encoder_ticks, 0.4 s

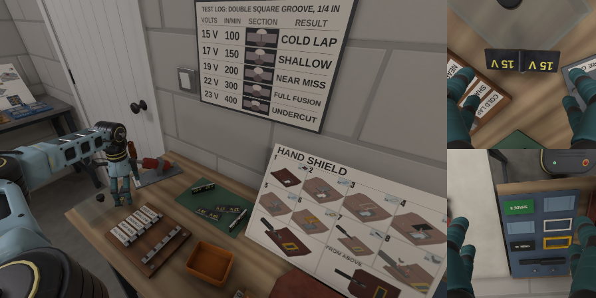R joints 45 126 -24 130 -54 93 109, 275 -385 1116, 0 0 -100, 0 100 0, 112, tips 19 -66 131, 19 66 131, -19 66 131, -19 -66 131. L joints 99 96 -110 71 -87 79 22, 326 664 889, 0 0 -100, 68 74 0, 102, tips 19 60 131, 19 -59 131, -19 -59 131, -19 59 131. Torso joints 690. Base. Head 40 33. Camera 120 58 1410, 64 54 -55, 64 -77 0
2559,3485,1774,3523,1433,3105,3289,112,19,-66,131,19,66,131,-19,66,131,-19,-66,131,3173,3145,793,2860,1054,2947,2301,102,19,60,131,19,-59,131,-19,-59,131,-19,59,131,690,0,0,2048,2503,2423

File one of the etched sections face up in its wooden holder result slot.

2558,3485,1774,3522,1433,3105,3289,112,19,-66,131,19,66,131,-19,66,131,-19,-66,131,3149,3128,792,2924,935,2948,2403,102,19,60,130,19,-59,131,-19,-59,131,-19,59,131,690,0,0,2048,2502,2424
